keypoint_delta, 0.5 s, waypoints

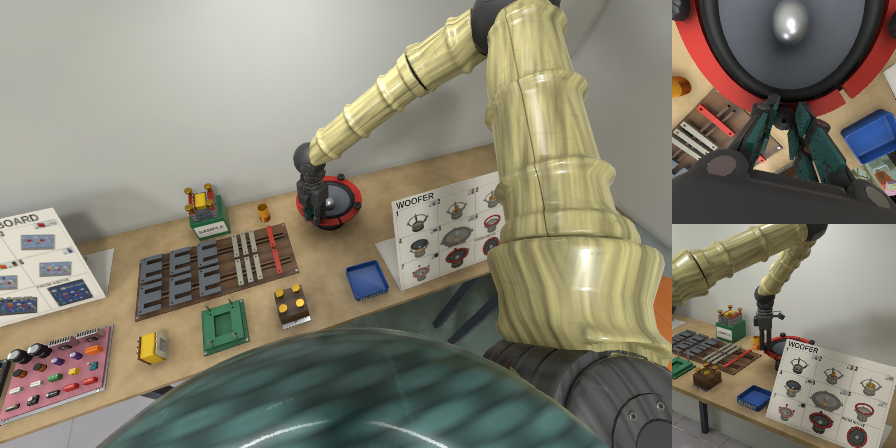R -68 714 592, 0 100 1, 80 0 -60, 23. Base. Head -19 52. Camera 846, 0 79 62, 100 0 0

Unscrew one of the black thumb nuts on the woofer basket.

R500502500490500507511500492 B500500500
